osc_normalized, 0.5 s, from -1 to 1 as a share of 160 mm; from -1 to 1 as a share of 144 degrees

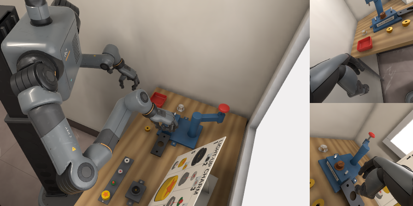R 494 -92 104, 8 3 -100, 100 -4 8, 30, tips 17 25 122, 26 72 124, 6 71 124, -13 41 66. L 314 237 44, -10 -1 -99, -99 -5 10, 40, tips 17 -18 123, 26 -75 124, 6 -75 125, -13 -40 67. Base. Camera 385 -759 932, 6 70 -71, 100 -2 6

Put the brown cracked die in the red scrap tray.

[0.153, 0.347, 0.005, -0.098, -0.044, 0.330, 0.28, -0.002, 0.007, 0.000, -0.002, -0.005, 0.001, 0.000, -0.002, -0.002, -0.001, -0.007, -0.003, 0.000, 0.000, 0.000, 0.000, 0.000, 0.000, 0.15, 0.000, 0.000, 0.000, 0.000, 0.000, 0.000, 0.000, 0.000, 0.000, 0.000, 0.000, 0.000, 0.000, 0.000, 0.000]
